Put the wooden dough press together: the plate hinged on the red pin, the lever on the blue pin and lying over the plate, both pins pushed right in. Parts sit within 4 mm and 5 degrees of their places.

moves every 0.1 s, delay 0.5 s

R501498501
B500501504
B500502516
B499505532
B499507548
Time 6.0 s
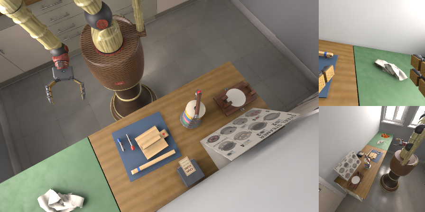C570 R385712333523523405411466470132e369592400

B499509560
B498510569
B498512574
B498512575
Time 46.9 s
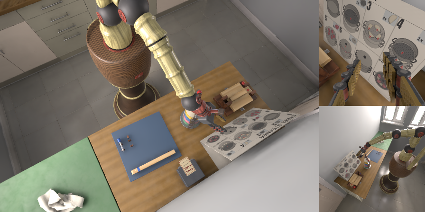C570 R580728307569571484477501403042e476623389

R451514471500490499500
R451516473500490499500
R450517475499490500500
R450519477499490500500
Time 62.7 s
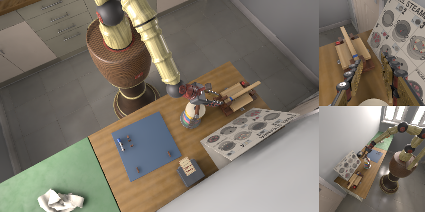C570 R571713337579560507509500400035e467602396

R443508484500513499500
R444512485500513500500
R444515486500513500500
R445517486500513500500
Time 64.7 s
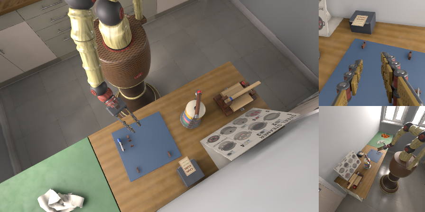C570 R464745309559556442430500429035e431611392

R472527498500510501500
R480519499500507501500
R488511500500505501500
R494504500
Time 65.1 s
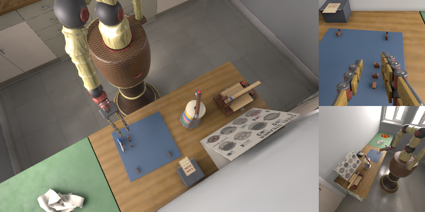C570 R446761306548556433418500443035e422622383

R499501502
hold
Re484495463
R500499501
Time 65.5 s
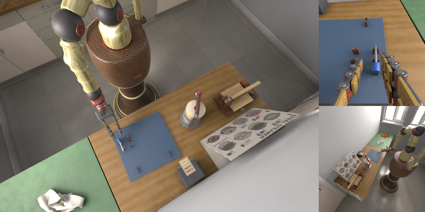C570 R434773305539557427411501454035e416632378

hold
R500500500e499502495
R502504496e498506488
R505510492e499511480
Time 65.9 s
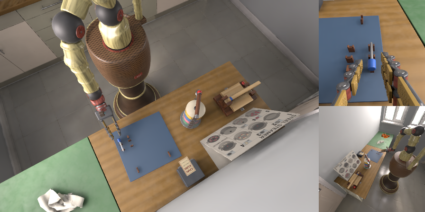C570 R433775305536557426410500456035e416633378

R507515489e499514475
R507515489e500515475
R505512491e500512480
R503508495e500508486
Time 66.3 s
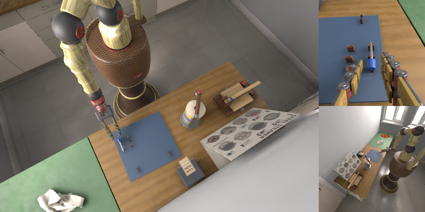C570 R433775304536557426410500456035e416634377

hold
R501499501
hold
R500499501500500500465
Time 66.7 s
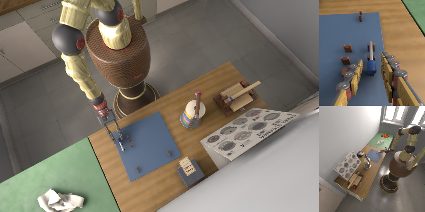C570 R436782299536557427410500456035e415638368

hold
hold
hold
hold
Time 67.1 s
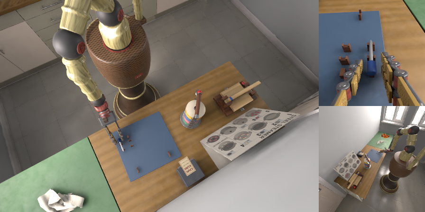C570 R436783298536557426410500456035e415641365

hold
hold
hold
hold
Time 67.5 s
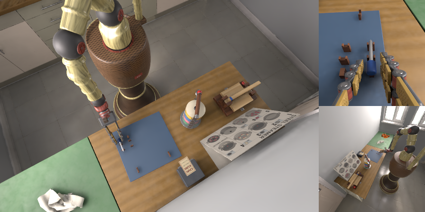C570 R436784298536557427410500456029e415641365

hold
R501496501
R500491501
R500484501
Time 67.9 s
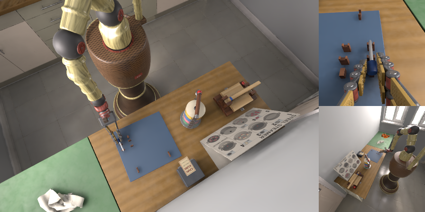C570 R436784298536557427410500456018e415641365

R500478502
R500476502
R500481501
R500488500
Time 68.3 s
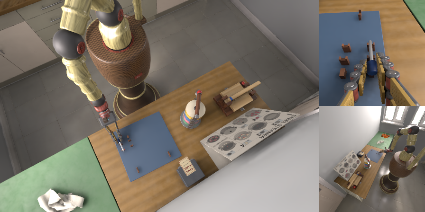C570 R436783298536557427410500456018e415640365

hold
R500497501
hold
hold
